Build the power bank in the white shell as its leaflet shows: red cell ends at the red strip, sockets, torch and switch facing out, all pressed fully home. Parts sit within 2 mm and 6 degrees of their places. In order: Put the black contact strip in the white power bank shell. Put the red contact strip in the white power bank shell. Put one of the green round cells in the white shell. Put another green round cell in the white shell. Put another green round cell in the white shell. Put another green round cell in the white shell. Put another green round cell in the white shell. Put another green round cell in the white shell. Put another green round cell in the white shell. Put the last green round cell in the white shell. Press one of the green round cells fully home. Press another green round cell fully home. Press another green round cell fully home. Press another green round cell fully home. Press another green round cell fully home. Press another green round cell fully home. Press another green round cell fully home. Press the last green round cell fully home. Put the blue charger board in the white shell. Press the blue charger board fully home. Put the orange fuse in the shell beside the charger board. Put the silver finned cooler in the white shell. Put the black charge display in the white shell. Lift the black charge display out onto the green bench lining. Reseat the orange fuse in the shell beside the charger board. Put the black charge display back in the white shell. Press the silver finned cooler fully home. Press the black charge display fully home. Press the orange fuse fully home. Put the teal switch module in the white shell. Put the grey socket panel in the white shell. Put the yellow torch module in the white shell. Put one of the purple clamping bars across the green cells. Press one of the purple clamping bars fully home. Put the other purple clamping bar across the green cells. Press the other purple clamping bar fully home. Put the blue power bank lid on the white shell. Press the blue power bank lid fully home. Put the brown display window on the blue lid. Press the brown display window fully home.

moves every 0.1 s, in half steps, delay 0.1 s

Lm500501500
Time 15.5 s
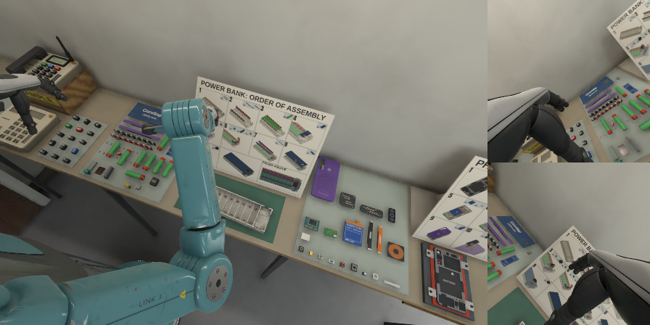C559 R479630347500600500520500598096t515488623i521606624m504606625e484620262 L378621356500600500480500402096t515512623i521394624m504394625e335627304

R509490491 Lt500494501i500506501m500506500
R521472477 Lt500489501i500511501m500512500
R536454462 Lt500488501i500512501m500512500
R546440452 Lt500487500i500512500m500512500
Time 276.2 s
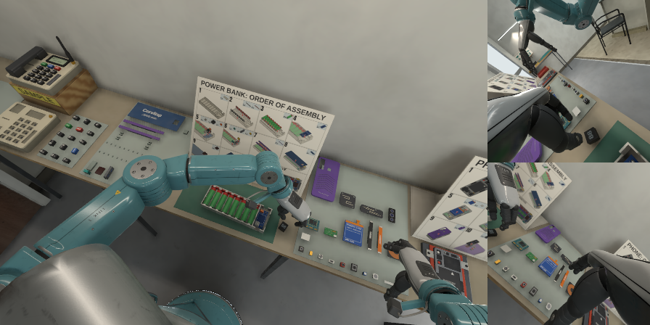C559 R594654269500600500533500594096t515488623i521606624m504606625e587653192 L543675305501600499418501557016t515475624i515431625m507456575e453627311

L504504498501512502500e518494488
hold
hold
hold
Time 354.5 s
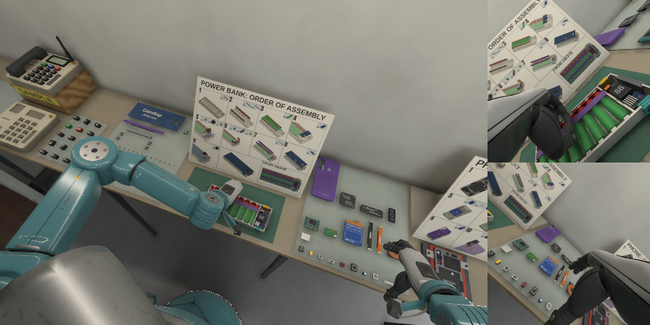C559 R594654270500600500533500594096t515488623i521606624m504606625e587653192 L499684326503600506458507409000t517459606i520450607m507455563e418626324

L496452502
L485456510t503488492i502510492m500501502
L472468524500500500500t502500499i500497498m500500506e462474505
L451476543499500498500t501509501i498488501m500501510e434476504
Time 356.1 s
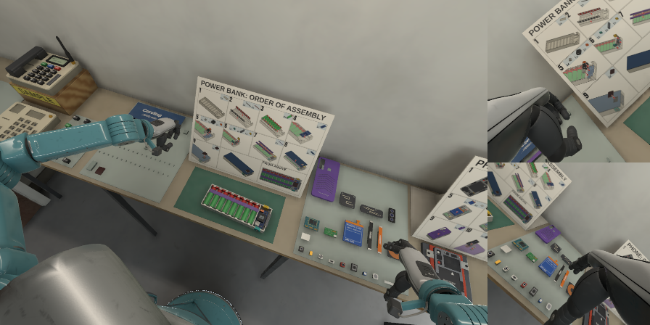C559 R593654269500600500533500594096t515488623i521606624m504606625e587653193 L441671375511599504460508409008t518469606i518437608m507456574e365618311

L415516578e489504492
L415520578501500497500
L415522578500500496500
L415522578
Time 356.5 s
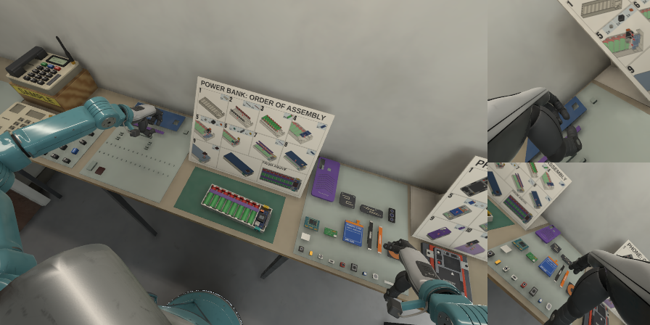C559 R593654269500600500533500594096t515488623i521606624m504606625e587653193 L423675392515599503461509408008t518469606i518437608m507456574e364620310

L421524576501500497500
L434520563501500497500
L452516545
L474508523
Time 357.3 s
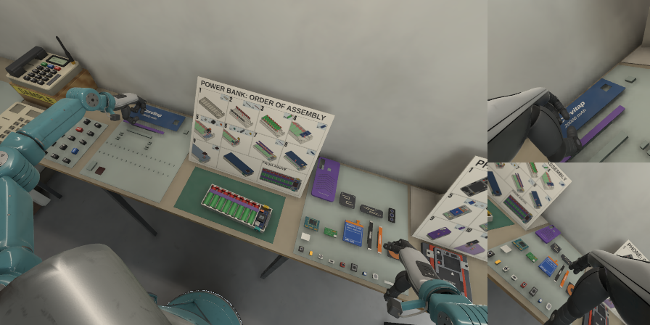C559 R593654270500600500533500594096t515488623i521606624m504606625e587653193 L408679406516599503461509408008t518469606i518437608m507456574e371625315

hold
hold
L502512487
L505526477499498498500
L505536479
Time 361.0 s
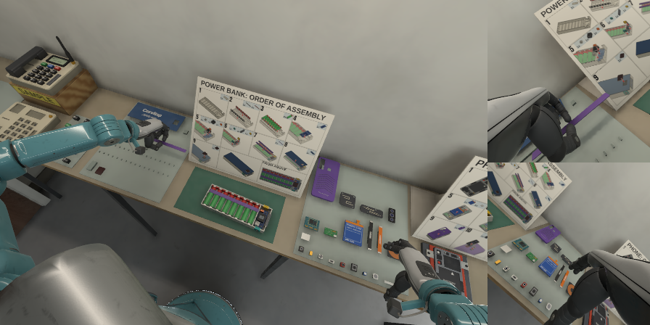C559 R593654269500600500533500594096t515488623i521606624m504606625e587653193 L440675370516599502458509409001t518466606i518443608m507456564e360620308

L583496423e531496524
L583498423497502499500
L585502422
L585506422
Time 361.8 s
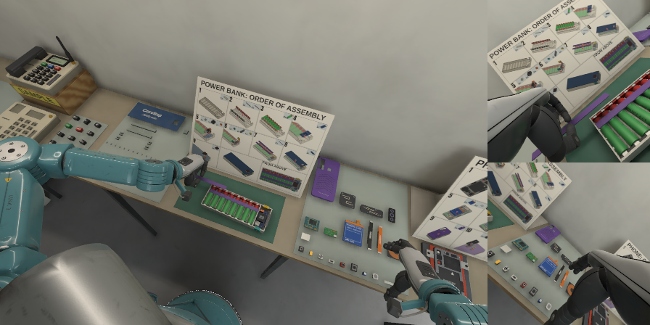C559 R593654269500600500533500594096t515488623i521606624m504606625e587653193 L476677337516599500458507410001t518466606i518443608m507456564e385622321

L582520425
L580520429
L563516440e582516508
L545512457
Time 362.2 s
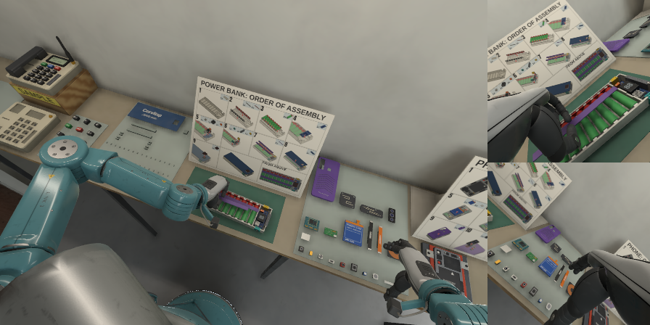C559 R594654269500600500533500594096t515488623i521606624m504606625e587653193 L492681322515599499458506410001t518466607i519444608m507456564e405627325

L524506478
hold
hold
hold
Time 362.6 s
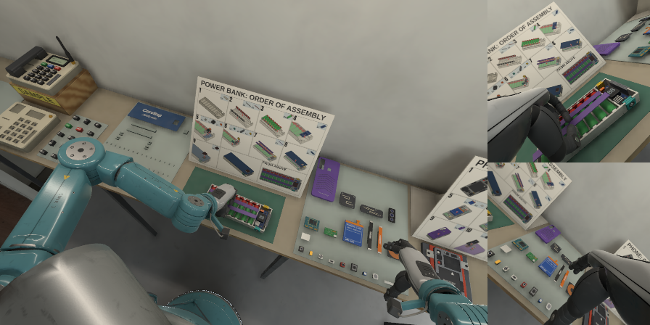C559 R593654270500600500533500594096t515488623i521606624m504606625e587653193 L495682319515599500458506410001t518466607i519444608m507456564e410628325

hold
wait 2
L501508502496504502500
L501516502496506505500
L500516500
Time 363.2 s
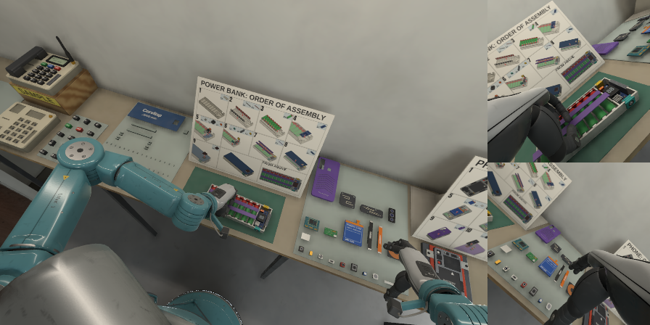C559 R593654270500600500533500594096t515488623i521606624m504606625e587653193 L495684319514599498455504411001t518466607i519444608m507456564e409629325

L500512500
L500508500
hold
hold
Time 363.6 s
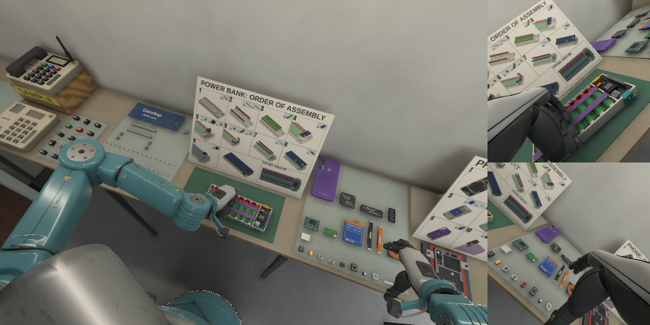C559 R593654269500600500533500594096t515488623i521606624m504606625e587653193 L495685319513599497455504411001t518466607i519444608m507456564e409629324

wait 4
L500500500500502500500
L500496500
L500496500500502500500
L500498500500502500500
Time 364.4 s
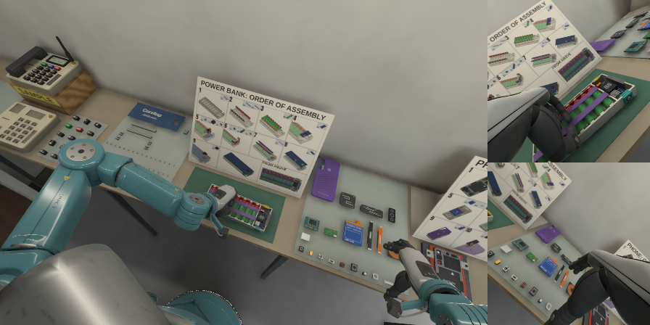C559 R593654270500600500533500594096t515488623i521606624m504606625e587653193 L495685319513599497454504411002t518466607i519444608m507456564e409629325

hold
L500504500t499498499i500502498
Lt500499500i500501500
Lt500501500i500499500
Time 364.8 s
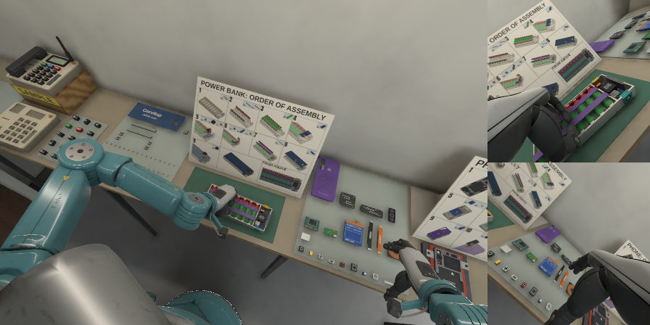C559 R593654270500600500533500594096t515488623i521606624m504606625e587653193 L495685319513599497453503412001t518466607i519444608m507456564e409629324

Lt500502500i500499500
Lt500503500i500498500
Lt500503500i499495500m500500502
Lt500501500i499495500m500501505
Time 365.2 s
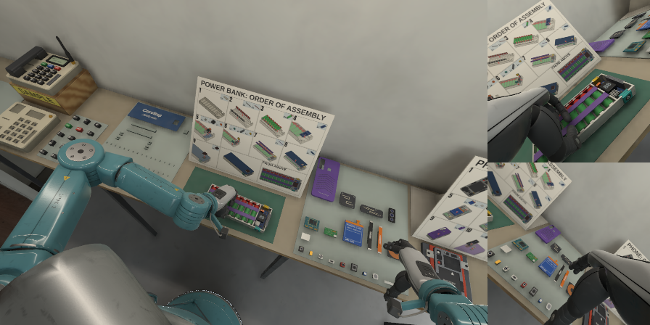C559 R593654270500600500533500594096t515488623i521606624m504606625e587653193 L495685319513599497453503412006t518469607i519442608m507456565e409629324

Lt500499500m500501507
Lm499500506
Lm499500505
Lm500500502
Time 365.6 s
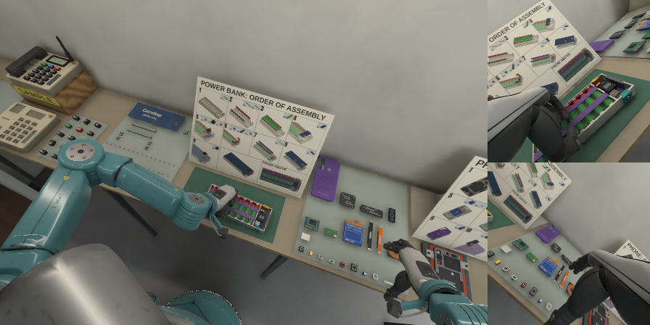C559 R593654270500600500533500594096t515488623i521606624m504606625e587653193 L495685319513599497453503412006t518468607i518438608m506457572e409629324

Lm500500502
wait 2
L502494499500502504500
L501488497501502511500
L503492496504500516500
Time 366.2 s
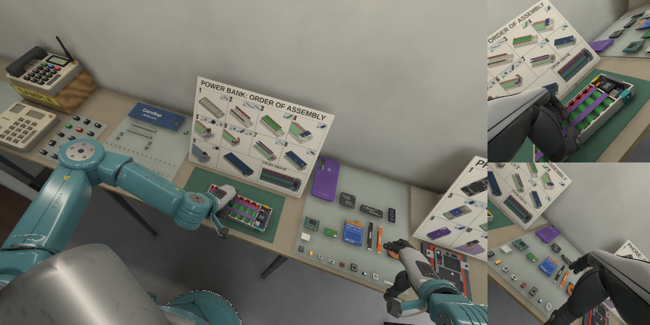C559 R593654270500600500533500594096t515488623i521606624m504606625e587653193 L495684319510599497453502412006t518468607i518438608m506457574e410628325

L505500497504500520500
L504504498504500516500
L502502499
hold
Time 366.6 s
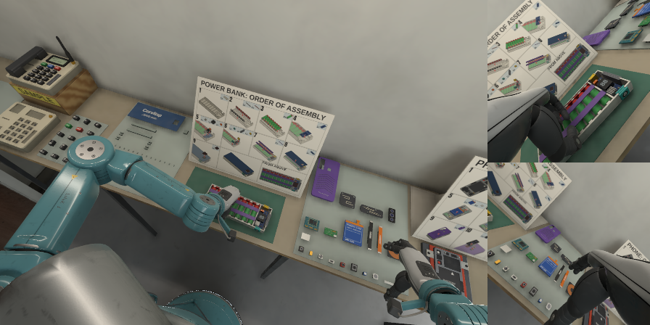C559 R594654269500600500533500594096t515488623i521606624m504606625e587653193 L496684318499600500453500412006t518468607i518438608m506457574e416626325

Lt500497500i501503500
Lt500495500i501505500
hold
Li500505500
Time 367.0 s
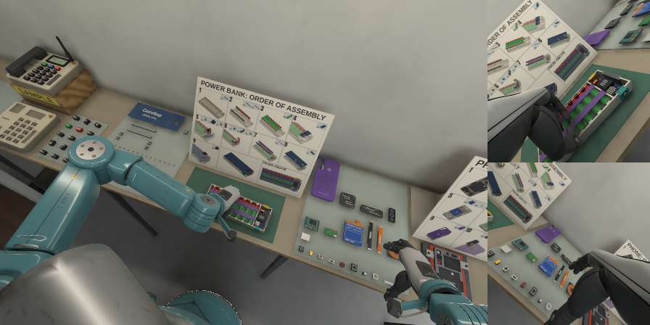C559 R593654269500600500533500594096t515488623i521606624m504606625e587653193 L496684318500600500453500412000t518464607i519442608m506457574e416626325

Li500505500
Li500505500
Lt500498500i501505500
Lt500497500
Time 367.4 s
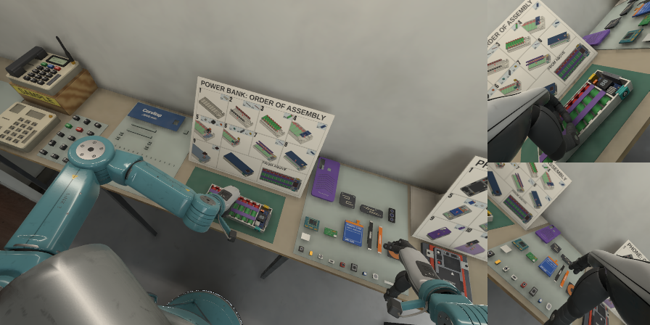C559 R593654270500600500533500594096t515488623i521606624m504606625e587653193 L496684318500600500453500412000t518463607i519447608m506457574e416626325

Lt499496500
Lt500495499
Lt500498498i500503498
Lm500500498
Lt500499498m500500497
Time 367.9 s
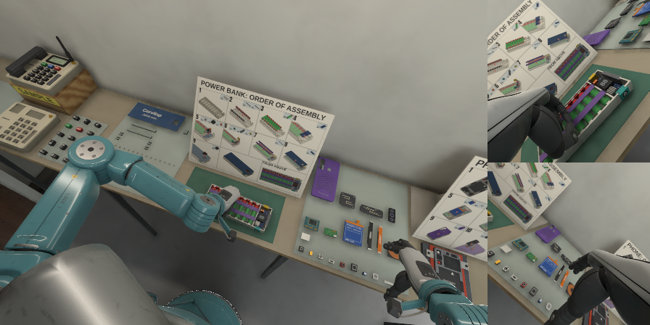C559 R593654270500600500533500594096t515488623i521606624m504606625e587653193 L496684318500600500453500412000t517460606i519449608m506457574e416626325

L500504500m500500497e501494502
L500508500m500500497
L500512500m500500497
L500514500
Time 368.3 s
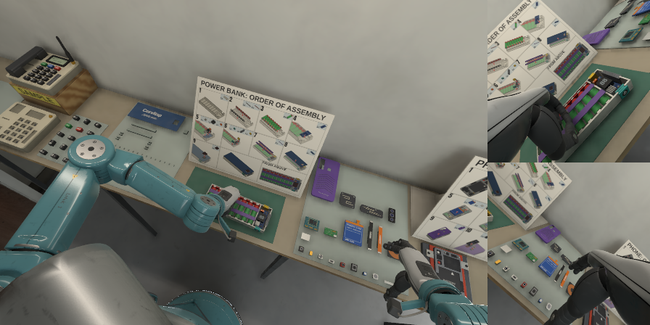C559 R593654269500600500533500594096t515488623i521606624m504606625e587653193 L496685319500600500453500412000t517461606i519450607m506457569e416626325

L499518498
L499522498t501491496i501507497
L499528498t503484491i503513492m500499499
L499530498t503481488i503516489m500500497
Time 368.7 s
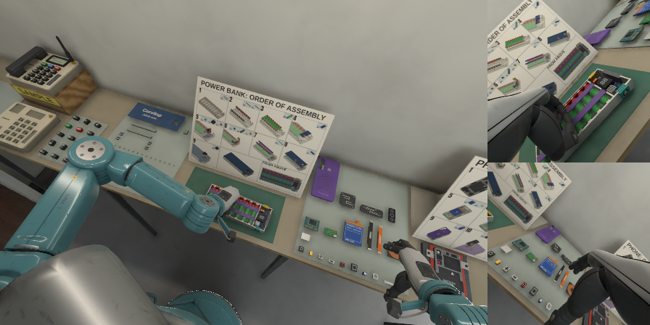C559 R593654269500600500533500594096t515488623i521606624m504606625e587653193 L496686319501600501453501412000t517460604i520451605m506456568e416627325

L500530496t503481489
Lm500500497
Lm500499497
hold
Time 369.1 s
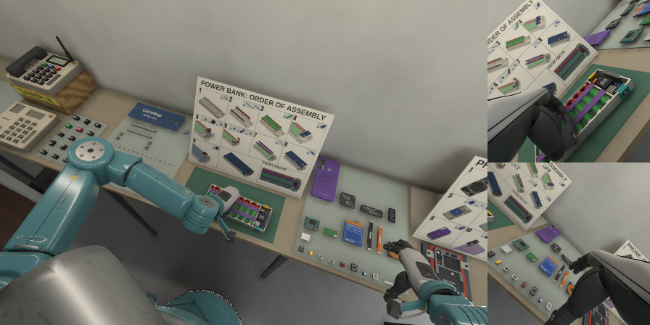C559 R593654269500600500533500594096t515488623i521606624m504606625e587654193 L496686319502600501453502412000t517460604i520451605m506456565e416627325

hold
L498514496
L498498496497498504500
L499480498497492504500
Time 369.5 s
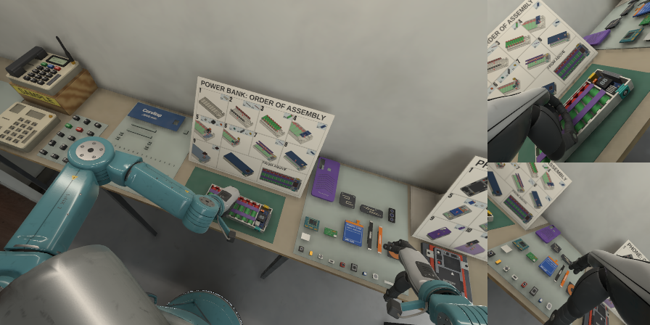C559 R594654270500600500533500594096t515488623i521606624m504606625e587654193 L496686319501600500453500412000t517459605i520450607m506455563e416627325

L499464498499486503500m500499499
L500458500501482502500e520474498
L502462499500480500500e520476498
L500476500500486500500
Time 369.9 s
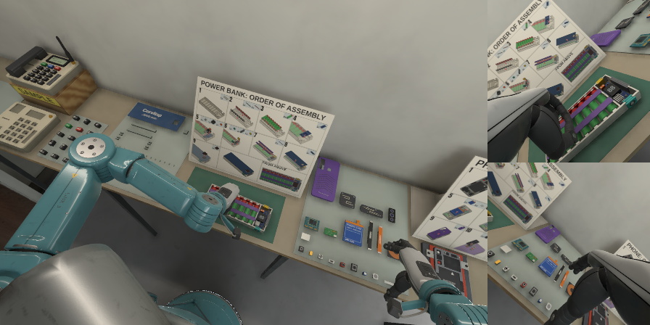C559 R594654269500600500533500594096t515488623i521606624m504606625e587653193 L496678318500600500464500407000t517459606i520450607m506454562e419622325

L500492500
hold
Lt503485491i503513491m500500498
Lt502490493i502508494m500499497
Lt502493498i501504501m500500499
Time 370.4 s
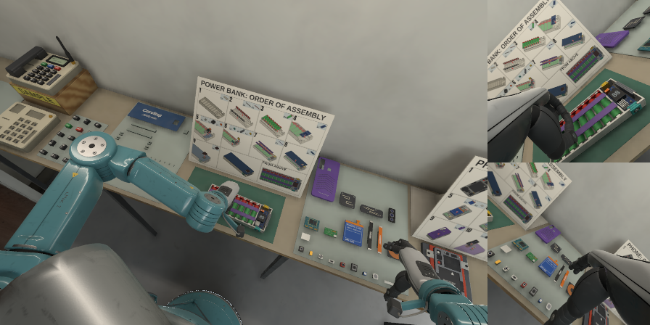C559 R593654269500600500533500594096t515488623i521606624m504606625e587653193 L496677318500600500467500406000t517459606i520450607m506454561e420622324

Lt501509513i497485516m500501503
Lt498533519i495457520m500502509
Lt497546515i496452513m500504509
Lt498543505i498460499m500501509
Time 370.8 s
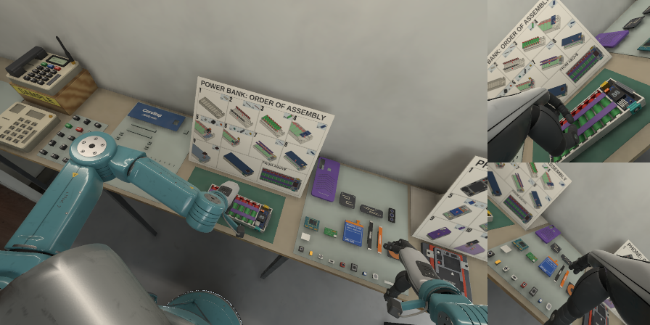C559 R593654269500600500533500594096t515488623i521606624m504606625e587653193 L496677318500600500466500406024t517478622i516421628m506456566e420622324

Lt500526498m500500506
Lt500512497m500499504
hold
Lt499494501i500502501
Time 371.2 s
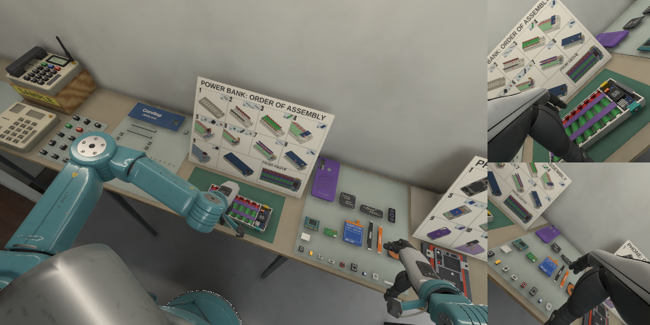C559 R593654270500600500533500594096t515488623i521606624m504606625e587653193 L496677318500600500466500406072t515512623i515394624m506457574e420622324

Lt500491502i500505502
hold
Li500504501
Li500504500
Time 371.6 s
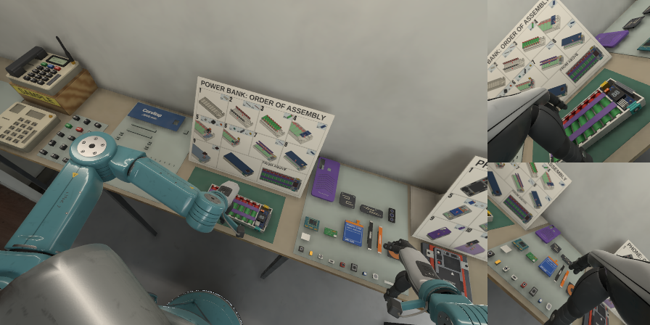C559 R593654270500600500533500594096t515488623i521606624m504606625e587653193 L496677318500600500466500406062t515504624i515399625m506457574e420622324

Lt500499500i500503500
Li500500499
hold
Li500496498
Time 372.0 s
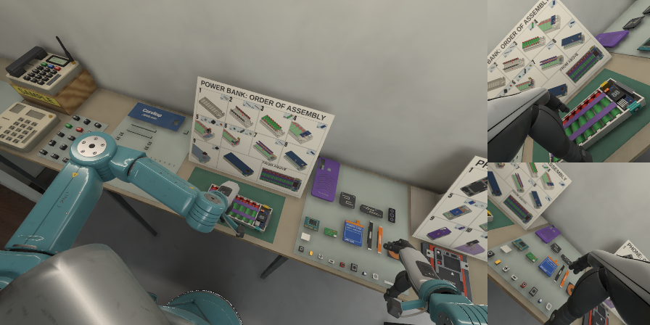C559 R593654270500600500533500594096t515488623i521606624m504606625e587653193 L496677318500600500466500406056t515503625i515407627m506457574e420622324

Li500496498
Lt500497501i500495499
Lt500489501i500503500m500500498
Lt500501499i500496498m500499500
Lt500503499i500498498m500500501
Lt500499500i500501500m499500500
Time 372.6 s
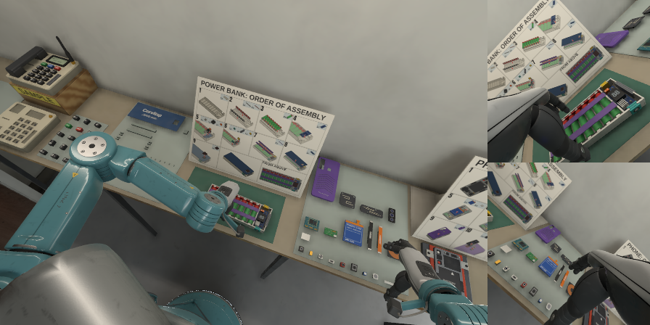C559 R593654270500600500533500594096t515488623i521606624m504606625e587653193 L496677318500600500466500406055t515500625i515405626m506456574e420622324

Lt500503500i500498500m500500501
Li500498500
hold
hold
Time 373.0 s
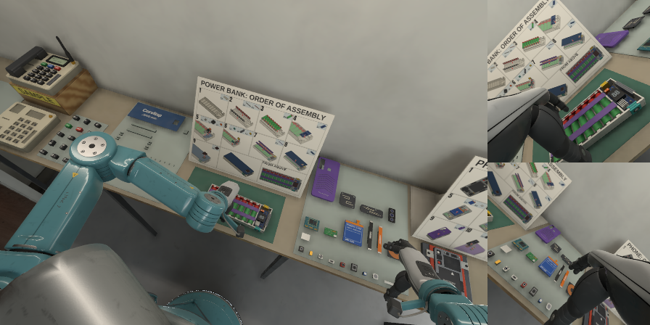C559 R593654270500600500533500594096t515488623i521606624m504606625e587653193 L496677318500600500466500406058t515503625i515403626m506456575e420622324

L478494519501500502500
L453486539502500504500
L430480559502498504500
L418476570503498505500e409474500
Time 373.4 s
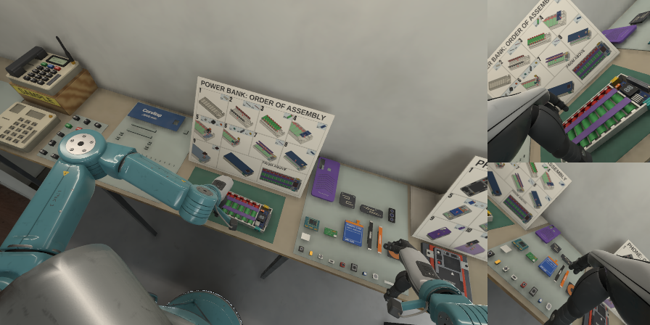C559 R593654270500600500533500594096t515488623i521606624m504606625e587653193 L484674328498600501467500406059t515503625i515403626m506456575e410620325

L413476575502498508500
L413478575502498508500
L414480579501498506500
L414482581501498506500e419486478
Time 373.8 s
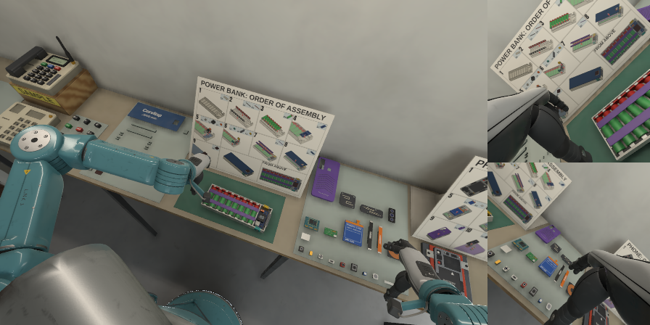C559 R593654270500600500533500594096t515488623i521606624m504606625e587654193 L465669344492600502468499405059t515503625i515403626m506456575e390616323

L418486584504498507500e430486477
L419492585504498507500e442494477
L421496589502500508500e452498479
L425500591502500508500e464502483
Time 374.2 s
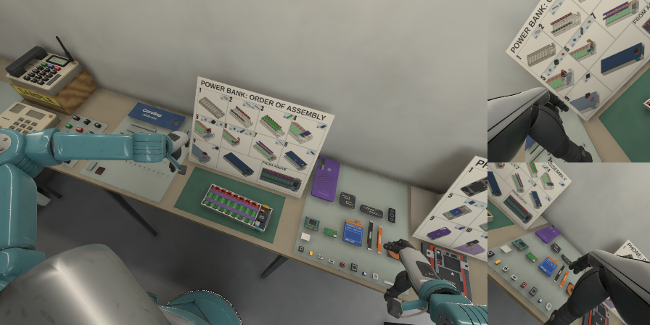C559 R593654269500600500533500594096t515488623i521606624m504606625e587653192 L450667360488599503469499405059t515503625i515403626m506456575e377614318

L428504594504500507500e475504488
L431508595504500507500e484504493
L434510596503502505500
L437514596503502505500
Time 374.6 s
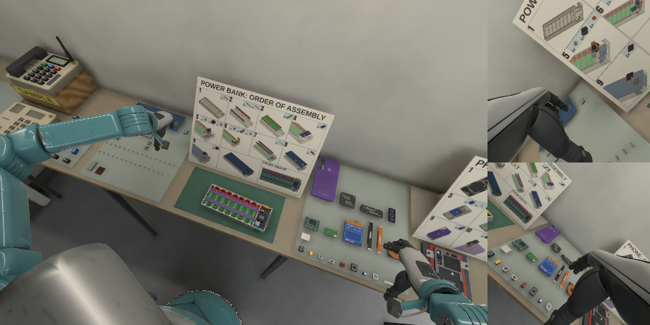C559 R593654269500600500533500594096t515488623i521606624m504606625e587653193 L433669383483598505468499405059t515503625i515403626m506456575e373615316

L438516598504502507500
L440518599504502507500
L442522598504502507500
L445522594504500507500
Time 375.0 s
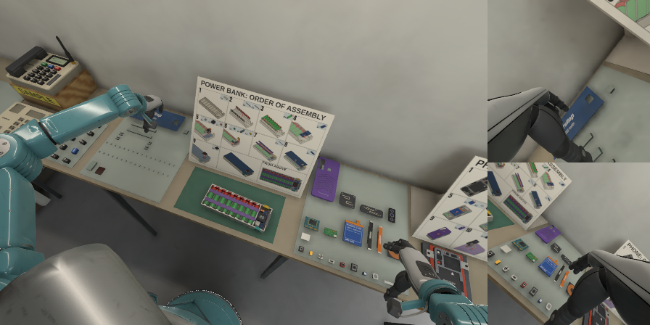C559 R593654269500600500533500594096t515488623i521606624m504606625e587653193 L421672402478597507467499406059t515503625i515403626m506456575e378618319

L454518578505500504500
L467514557504502503500
L482508530
L497504511
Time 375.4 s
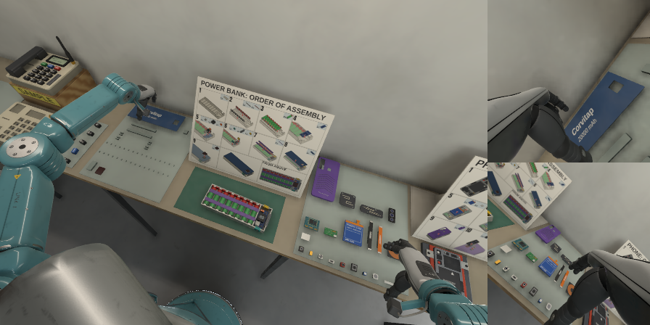C559 R593654270500600500533500594096t515488623i521606624m504606625e587653193 L413676415476597508466499406059t515503625i515403626m506456575e387621322

hold
hold
hold
hold
hold
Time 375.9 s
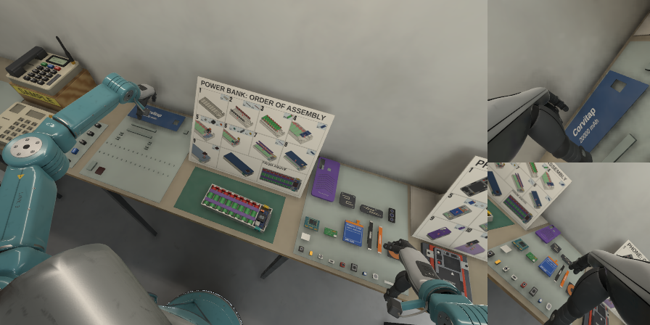C559 R593654270500600500533500594096t515488623i521606624m504606625e587653193 L413676415476597509466500406059t515503625i515403626m506456575e387622322

L517512498501500502500
L532524496e519502506
L533534498
L521536500
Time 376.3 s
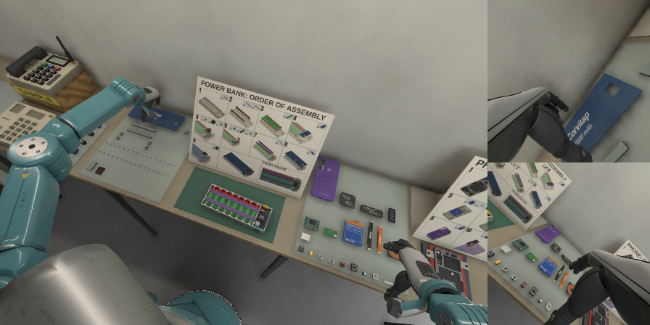C559 R594654270500600500533500594096t515488623i521606624m504606625e587653192 L418680414475596509466500406059t515503625i515403626m506456575e391622323

L509536500
L504528500
L502516499
hold
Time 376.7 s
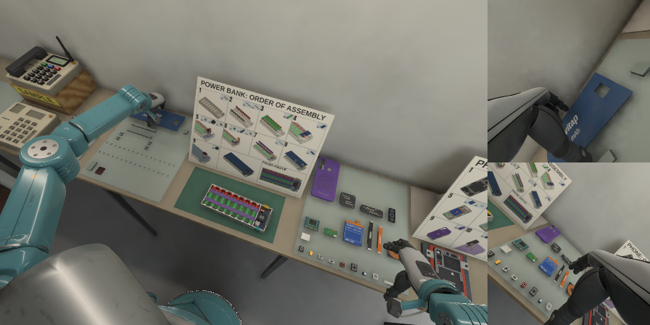C559 R593654270500600500533500594096t515488623i521606624m504606625e587653192 L420686414475596509466500406059t515503625i515403626m506456575e392626323

hold
Lt500498500i500502500
Lt500496500i500504500
hold
Lt500496500i500503500
Lt500496500i500504500
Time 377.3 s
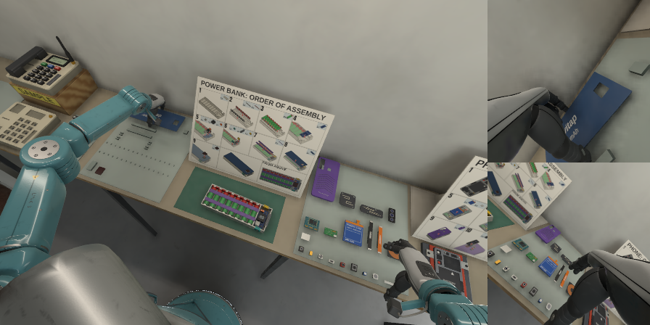C559 R593654270500600500533500594096t515488623i521606624m504606625e587653192 L419686414475596509466500406053t515499625i515407626m506456575e392626323

Lt500501500i500499500
Lt500496500i500504500m500500499
Lt500490501i500510501m500500497
Lt500486501i500513501
Lm500500497
Lt500486500i500513500m500500497
Li501513500m500500497
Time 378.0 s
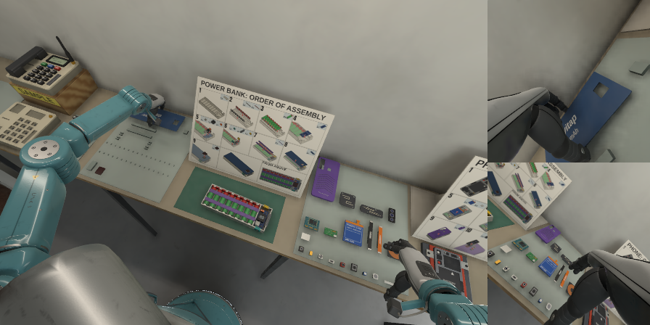C559 R593654270500600500533500594096t515488623i521606624m504606625e587653192 L419686414475596509466500406050t515497625i515409626m506456571e392626323

Lm500500497
L500496500m500500497
L501480497
L501464493t501487500m500500497
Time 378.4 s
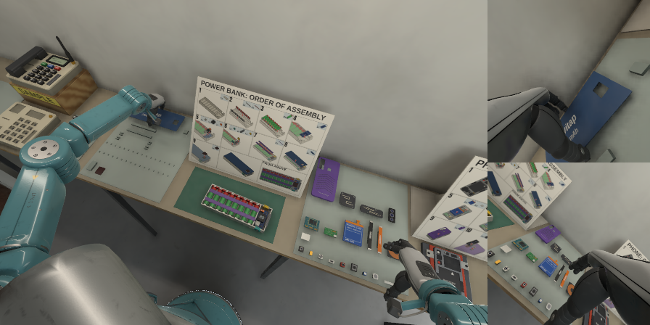C559 R593654270500600500533500594096t515488623i521606624m504606625e587653192 L419683414475596509466500406050t515497625i515409625m506456567e392625323

L500464475500506500500
L502470453500512500500m500500497
L504474425500516500500
L509472404498520501500e414474463
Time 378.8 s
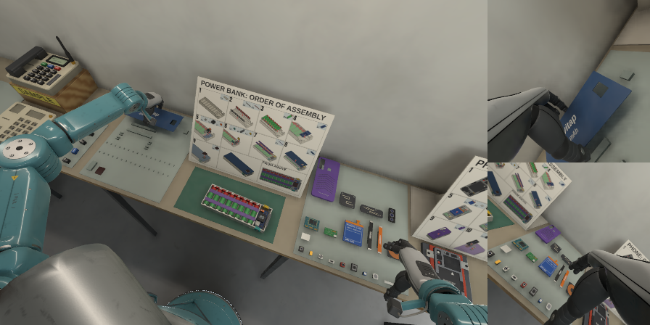C559 R593654270500600500533500594096t515488623i521606624m504606625e587653192 L420677405476596511459501409050t515497625i515409625m506456564e379621319

L516472391498522501500m500499499
L524474391497520499500
L538478395497516499500
L550482400497512499500
